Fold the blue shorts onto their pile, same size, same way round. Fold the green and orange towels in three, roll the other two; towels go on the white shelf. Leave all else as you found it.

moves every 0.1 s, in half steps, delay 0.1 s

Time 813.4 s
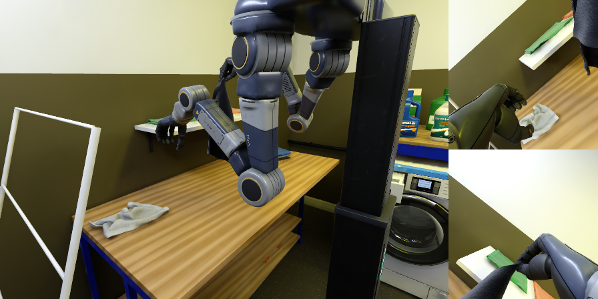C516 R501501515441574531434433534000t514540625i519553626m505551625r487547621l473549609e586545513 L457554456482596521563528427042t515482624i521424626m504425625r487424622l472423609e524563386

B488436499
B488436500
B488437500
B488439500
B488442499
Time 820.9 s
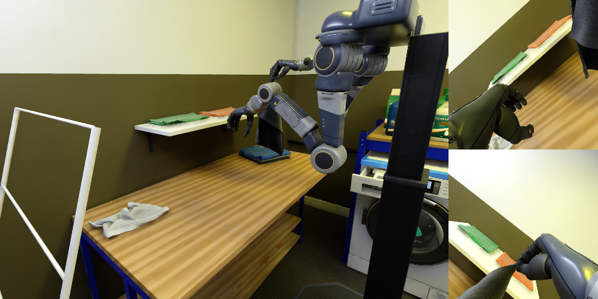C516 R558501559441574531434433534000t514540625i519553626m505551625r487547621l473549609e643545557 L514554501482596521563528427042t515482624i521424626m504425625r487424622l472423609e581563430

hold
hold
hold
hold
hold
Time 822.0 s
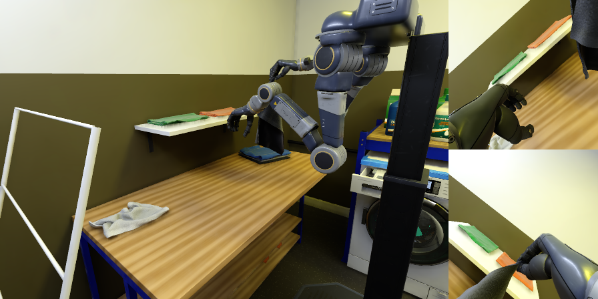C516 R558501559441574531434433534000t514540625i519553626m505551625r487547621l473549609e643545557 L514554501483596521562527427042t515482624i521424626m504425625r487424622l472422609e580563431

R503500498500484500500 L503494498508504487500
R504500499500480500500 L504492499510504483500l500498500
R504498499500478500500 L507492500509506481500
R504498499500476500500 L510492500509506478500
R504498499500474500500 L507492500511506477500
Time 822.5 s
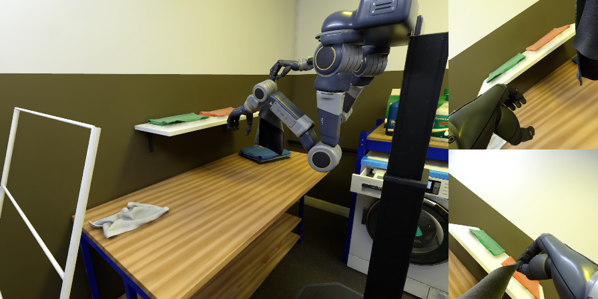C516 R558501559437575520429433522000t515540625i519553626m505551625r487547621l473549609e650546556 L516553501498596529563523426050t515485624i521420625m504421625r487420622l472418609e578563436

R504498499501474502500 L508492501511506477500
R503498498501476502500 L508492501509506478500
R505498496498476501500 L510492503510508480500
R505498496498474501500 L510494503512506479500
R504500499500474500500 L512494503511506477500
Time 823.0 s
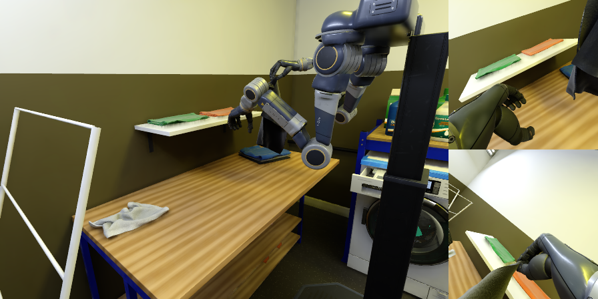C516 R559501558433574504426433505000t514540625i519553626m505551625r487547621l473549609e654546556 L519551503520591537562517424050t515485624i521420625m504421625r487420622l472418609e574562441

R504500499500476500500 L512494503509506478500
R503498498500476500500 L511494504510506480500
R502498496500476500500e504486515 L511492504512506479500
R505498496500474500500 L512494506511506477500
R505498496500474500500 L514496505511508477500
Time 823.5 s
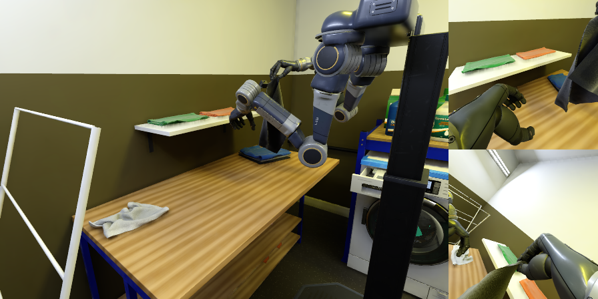C516 R560501558434574488427433487000t514540625i519553626m505551625r487547621l473549609e655543559 L522549505540580544561512422050t515485624i521420625m504421625r487420622l472418609e572562443

R502498496500476500500 L514494505510508480500
R502500496500476500500 L512494506510506480500
R503498498500476500500 L513494508510504480500
R503498498500474500500 L515494506509506481500
R504500495500474500500 L518496507509506481500
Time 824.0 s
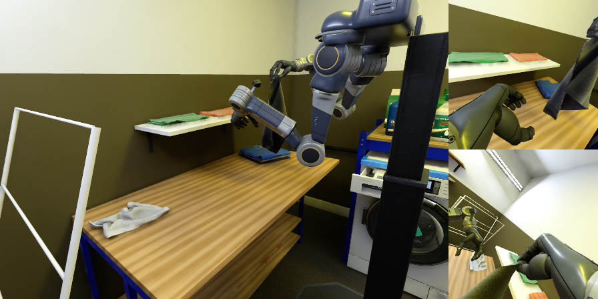C516 R560500557438574473432433470000t514540625i519553626m505551625r487547621l473549609e652540563 L526547507558566548558507419050t515485624i521420625m504421625r487420622l472418609e571561444

R502500496500476500500 L517496510509504481500
R502498496500476500500 L517496510509506481500
R502498496500476500500 L519494509508506484500
R502500493500476500500 L518496511508504484500
R502500493502476499500 L520496513509504481500
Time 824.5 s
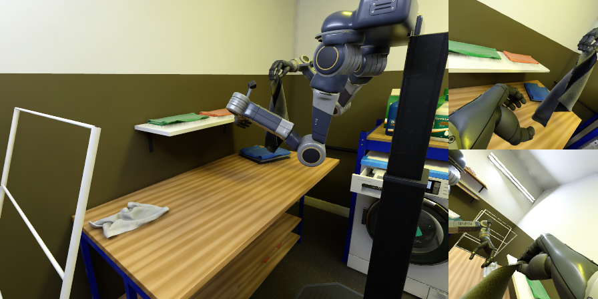C516 R561501556446574459441433455000t514540625i519553626m505551625r487547621l473549609e647536566 L532545511571552548555504416050t515485624i521420625m504421625r487420622l472418609e572562444

R501500494502474499500 L521494512509506481500
R501500494500474500500 L521496512510506483500
R501500492500476500500e481478514 L522496513510504483500
R501500492500476500500 L522496513509504481500
R502500493500476500500 L522496513509506481500
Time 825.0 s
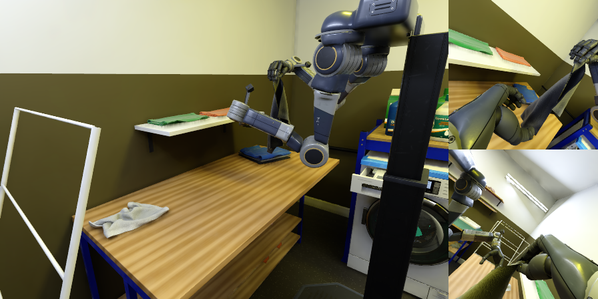C516 R562501555458574448454433442000t514540625i519553626m505551625r487547621l473549609e641530570 L538544515581534548551502414050t515485624i521420625m504421625r487420622l472418609e574562442

R501498492500476500500 L524496515508506484500
R500500493500476500500 L525496517508504484500
R500500493502476499500 L524496515507504482500
R501500492502478499500 L520496513508504484500
R501500492500484500500 L517498510506504488500
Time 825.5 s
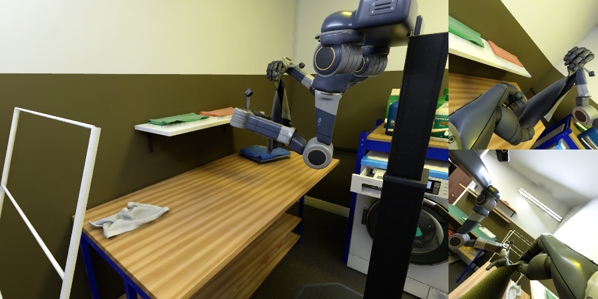C516 R562501553471574440468433433000t514540625i519553626m505551625r487547621l473549609e634525572 L544542520587517546547500412050t515485624i521420625m504421625r487420622l472418609e577563440

R501500494500488500500 L515498506504502492500
L510498503
R502498496 L504498499502500499500
hold
hold
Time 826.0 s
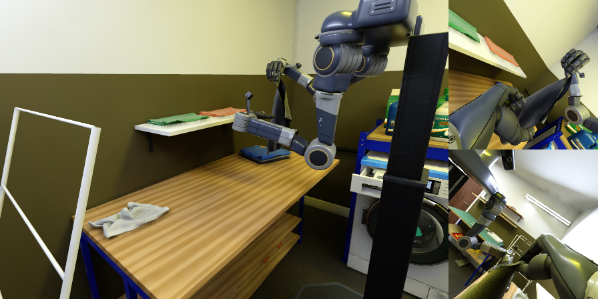C516 R562501552476574438473433431000t514540625i519553626m505551625r487547621l473549609e632524572 L547542521589510545545500411050t515485624i521420625m504421625r487420622l472418609e577563439

hold
hold
R499498496 L500500497
L498500497
hold
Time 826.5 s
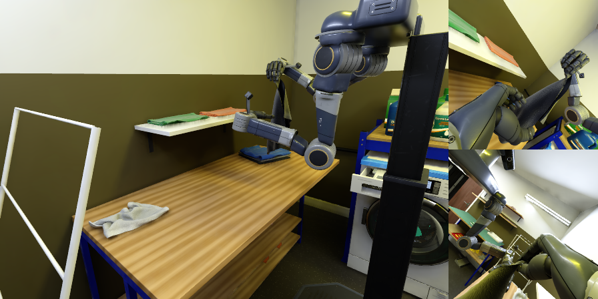C516 R562501552476574438473433431000t514540625i519553626m505551625r487547621l473549609e632524572 L546542521589511545545500411050t515485624i521420625m504421625r487420622l472418609e577563439

hold
R502498496
hold
hold
hold
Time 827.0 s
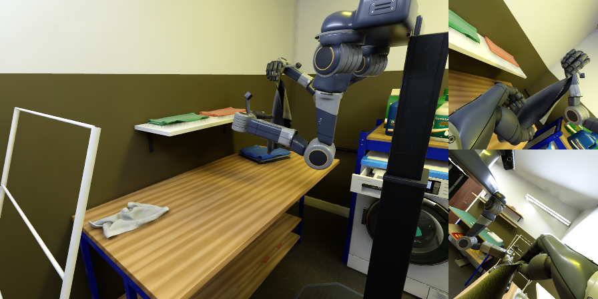C516 R562501552476574438473433431000t514540625i519553626m505551625r487547621l473549609e632524572 L546542521589511545545500411050t515485624i521420625m504421625r487420622l472418609e577563439

hold
hold
hold
hold
hold
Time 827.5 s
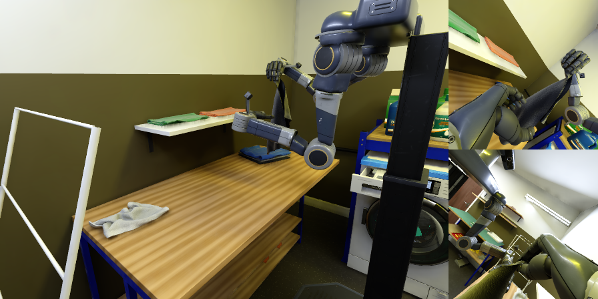C516 R562501552476574438473433431000t514540625i519553626m505551625r487547621l473549609e632524572 L546542521589511545545500411050t515485624i521420625m504421625r487420622l472418609e577563439

hold
hold
hold
hold
hold
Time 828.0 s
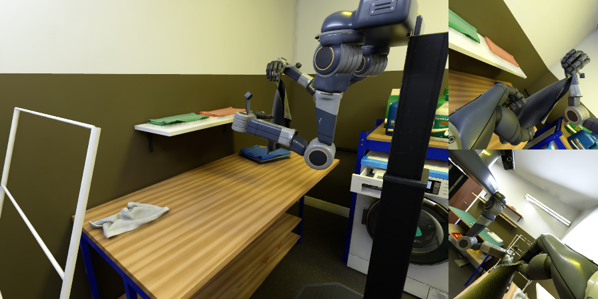C516 R562501552476574438473433431000t514540625i519553626m505551625r487547621l473549609e632524572 L546542521589511545545500411050t515485624i521420625m504421625r487420622l472418609e577563439

hold
hold
hold
hold
hold
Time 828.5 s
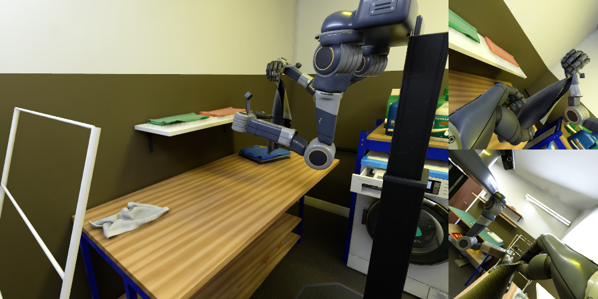C516 R562501552476574438473433431000t514540625i519553626m505551625r487547621l473549609e632524572 L546542521589511545545500411050t515485624i521420625m504421625r487420622l472418609e577563439

hold
hold
hold
hold
hold
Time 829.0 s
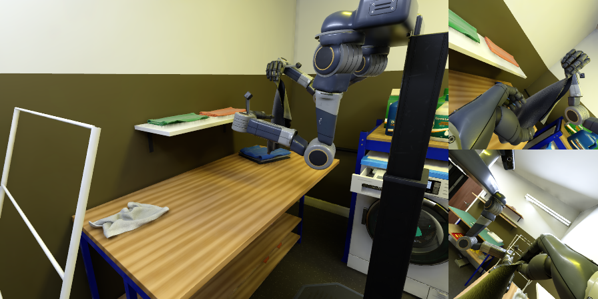C516 R562501552476574438473433431000t514540625i519553626m505551625r487547621l473549609e632524572 L546542521589511545545500411050t515485624i521420625m504421625r487420622l472418609e577563439

hold
hold
hold
hold
L507498500
L511498502
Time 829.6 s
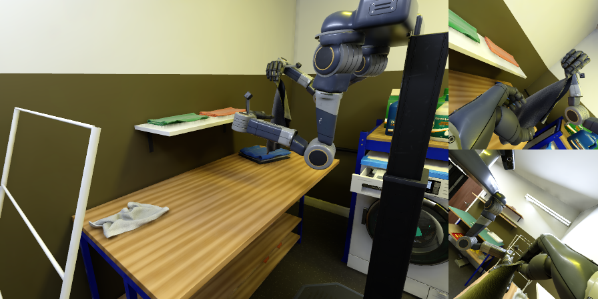C516 R562501552476574438473433431000t514540625i519553626m505551625r487547621l473549609e632524572 L546542521589511545546500411050t515485624i521420625m504421625r487420622l472418609e577563439

L515500504
L519498506
L522498506
L523500508
L523498508
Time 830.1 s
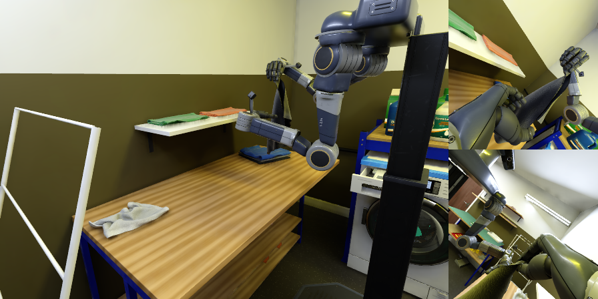C516 R562501552476574438473433431000t514540625i519553626m505551625r487547621l473549609e632524572 L551542523589511545545500411050t515485624i521420625m504421625r487420622l472418609e579563436

L525498507
L525500507
L524498505
L524498505
L524500505
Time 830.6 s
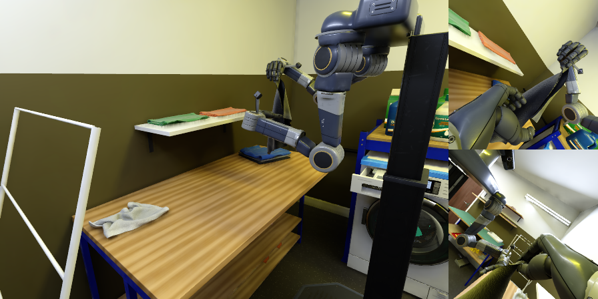C516 R562501552476574438473433431000t514540625i519553626m505551625r487547621l473549609e632524572 L557541526589511545545500411050t515485624i521420625m504421625r487420622l472418609e581563432

L524500505
L524498505
L524498505
L524500505
L526500505
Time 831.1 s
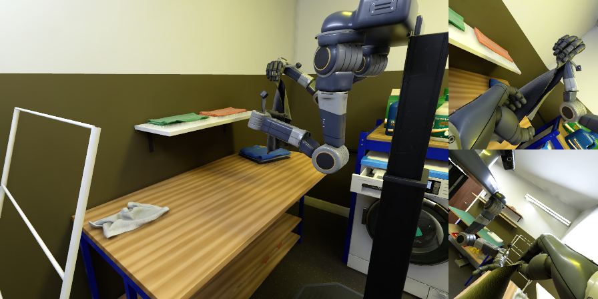C516 R562501552476574438473433431000t514540625i519553626m505551625r487547621l473549609e632524572 L564542528589511545545500411050t515485624i521420625m504421625r487420622l472418609e582563428

L528498504
L524498499
L522500496
L521500492
L519498489
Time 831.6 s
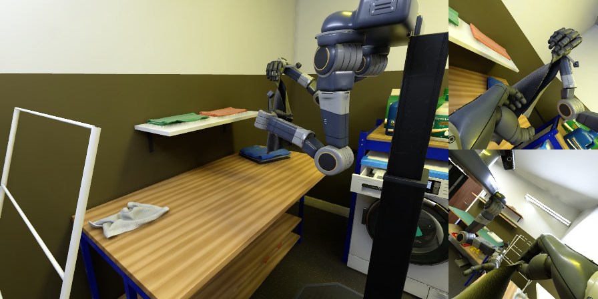C516 R562501552476574438473433431000t514540625i519553626m505551625r487547621l473549609e632524572 L570542529589511545545500411050t515485624i521420625m504421625r487420622l472418609e583563423

L515498486
L512498489
L507500492
hold
hold
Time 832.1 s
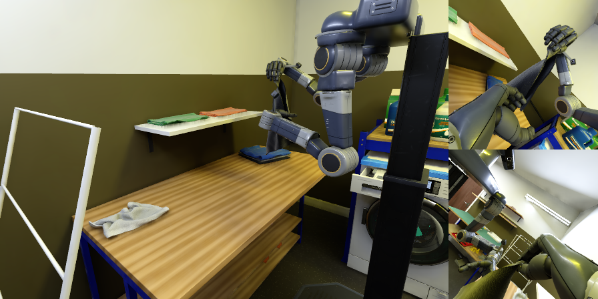C516 R562501552476574438473433431000t514540625i519553626m505551625r487547621l473549609e632524572 L573542527589511545546500411050t515485624i521420625m504421625r487420622l472418609e584563420

hold
hold
hold
hold
hold
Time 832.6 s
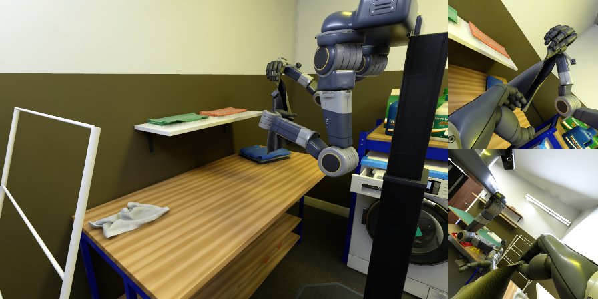C516 R562501552476574438473433431000t514540625i519553626m505551625r487547621l473549609e632524572 L573542527589510545545500411050t515485624i521420625m504421625r487420622l472418609e584563420

hold
hold
hold
hold
hold
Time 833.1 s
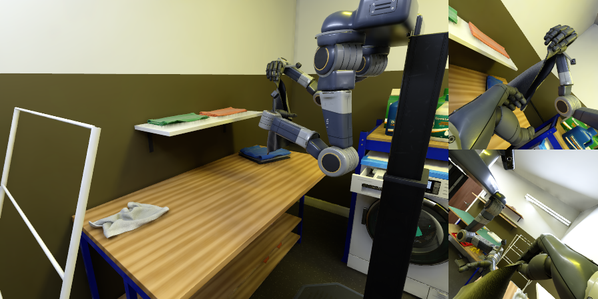C516 R562501552476574438473433431000t514540625i519553626m505551625r487547621l473549609e632524572 L573542527589510545545500411050t515485624i521420625m504421625r487420622l472418609e584563420

hold
hold
hold
hold
hold
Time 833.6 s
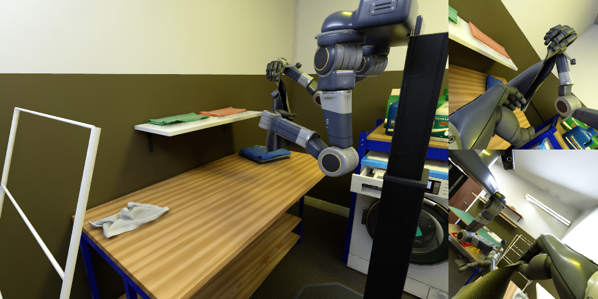C516 R562501552476574438473433431000t514540625i519553626m505551625r487547621l473549609e632524572 L573542527589510545545500411050t515485624i521420625m504421625r487420622l472418609e584563420

hold
hold
hold
hold
hold
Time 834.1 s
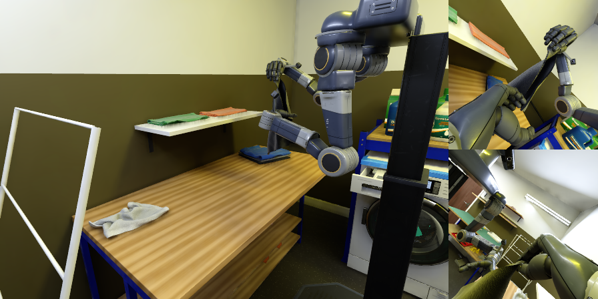C516 R562501552476574438473433431000t514540625i519553626m505551625r487547621l473549609e632524572 L573542527589510545545500411050t515485624i521420625m504421625r487420622l472418609e584563420

hold
hold
hold
hold
hold
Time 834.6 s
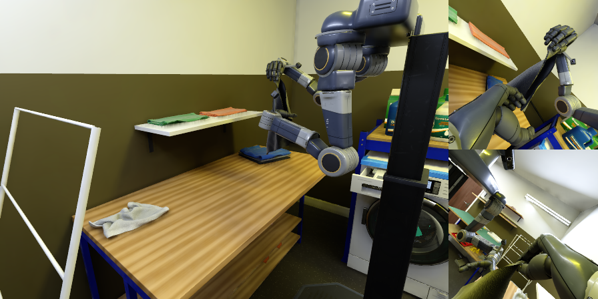C516 R562501552476574438473433431000t514540625i519553626m505551625r487547621l473549609e632524572 L573542527589510545545500411050t515485624i521420625m504421625r487420622l472418609e584563420

hold
hold
hold
L503498500t500494500i500505500m500505500r500505500l500504500
L502498503500498500500
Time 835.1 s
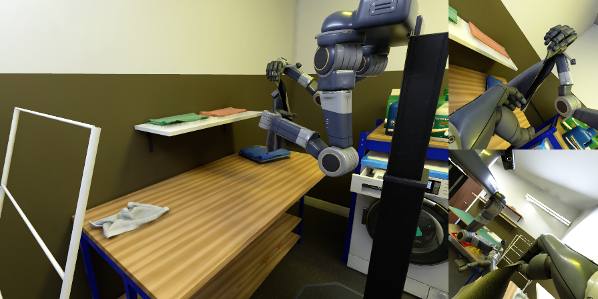C516 R562501552476574438473433431000t514540625i519553626m505551625r487547621l473549609e632524572 L573542527589510545546500411050t515485624i521420625m504421625r487420622l472418609e584563420

L503496508500496500500i500505500m500505500r500505500l500504500
L504494509500494500500t500496500i500504500m500504500r500504500l500504500
L506494511500492500500i499501500m500501500r500505500l500506500
L506496511500492500500t501488497i499505499m500503499r500505500l500506500
L507494512500492500500t501497499i500501500m500501500
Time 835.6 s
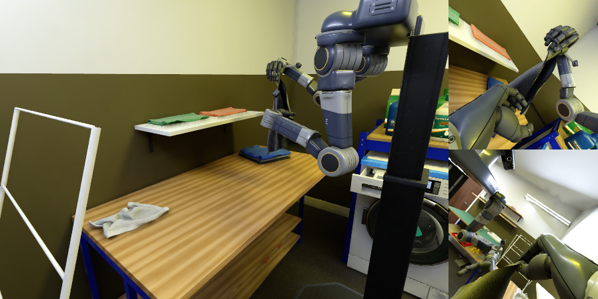C516 R562501552476574438473433431000t514540625i519553626m505551625r487547621l473549609e632524572 L574541530586510550550500413035t515477624i521427625m504428625r487429622l472427609e583563420

L507494512500492500500t501490497i500506499m500504499r500503500l500503500
L506494511500492500500t500506502i500499501m500499501r500497500l500497500
L504496509501492502500
L503496508500494500500
L502498506500496500500
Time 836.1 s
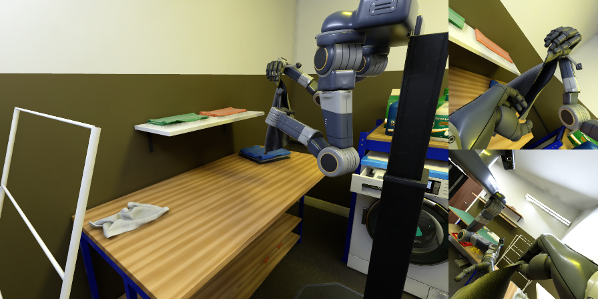C516 R562501552476574438473433431000t514540625i519553626m505551625r487547621l473549609e632524572 L575540534582511556556500417033t515476625i521429625m504429626r487429622l472426610e583563419

hold
L502498499
hold
hold
hold
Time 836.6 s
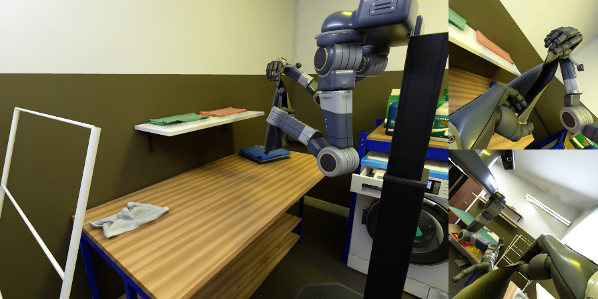C516 R562501552476574438473433431000t514540625i519553626m505551625r487547621l473549609e632524572 L575539535582511557557500418034t515477625i521429625m504428626r487428622l472426609e583563419

hold
hold
hold
hold
hold
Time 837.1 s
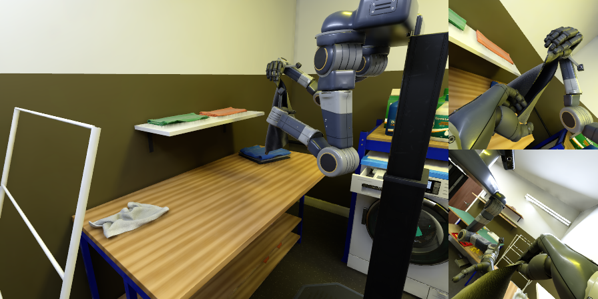C516 R562501552476574438473433431000t514540625i519553626m505551625r487547621l473549609e632524572 L575539535582511557557500418034t515477625i521429625m504428626r487428622l472426609e583563419

hold
hold
hold
hold
hold
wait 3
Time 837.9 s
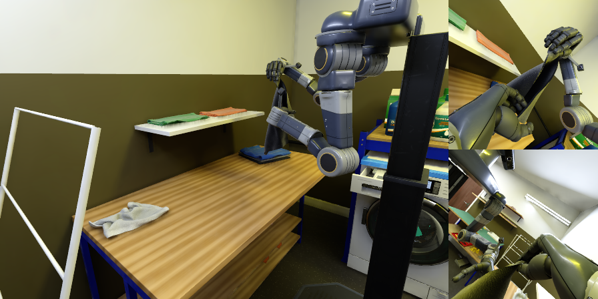C516 R562501552476574438473433431000t514540625i519553626m505551625r487547621l473549609e632524572 L575539535582511557557500418034t515477625i521429625m504428626r487428622l472426609e583563419

hold
hold
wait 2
L503500500
L504500505
L504502509
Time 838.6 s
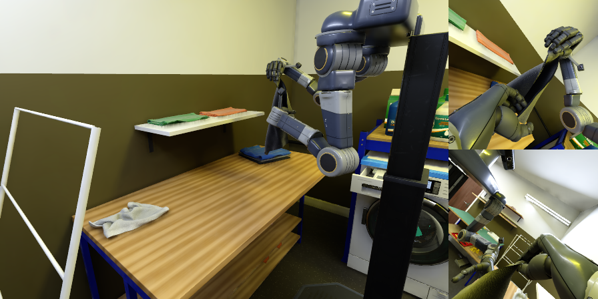C516 R562501552476574438473433431000t514540625i519553626m505551625r487547621l473549609e632524572 L575539536582511557557500418034t515477625i521429625m504428626r487428622l472426609e583563420

L504502512
L504502515
L504502515
L503502510
L502502506
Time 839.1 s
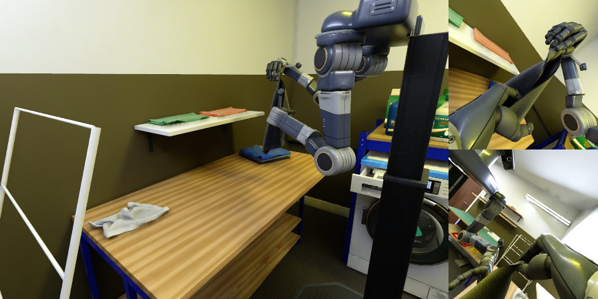C516 R562501552476574438473433431000t514540625i519553626m505551625r487547621l473549609e632524572 L576540540582511557557500418034t515477625i521429625m504428626r487428622l472426609e582563423

hold
hold
L502498496
hold
hold
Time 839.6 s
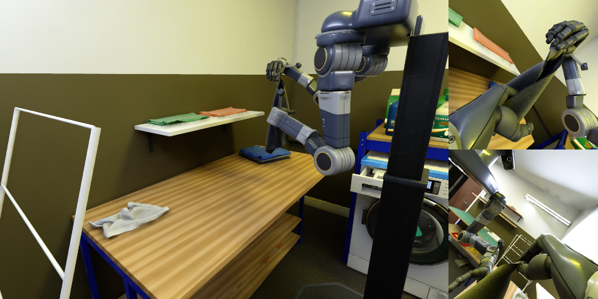C516 R562501552476574438473433431000t514540625i519553626m505551625r487547621l473549609e632524572 L576540541582511557557500418034t515477625i521429625m504428626r487428622l472426609e582563423

hold
hold
hold
hold
hold
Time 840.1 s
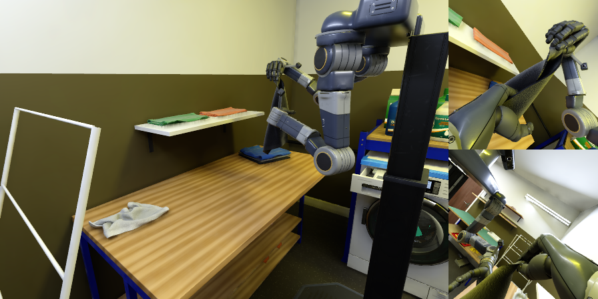C516 R562501552476574438473433431000t514540625i519553626m505551625r487547621l473549609e632524572 L576540541582511557557500418034t515477625i521429625m504428626r487428622l472426609e582563423

hold
hold
hold
hold
hold
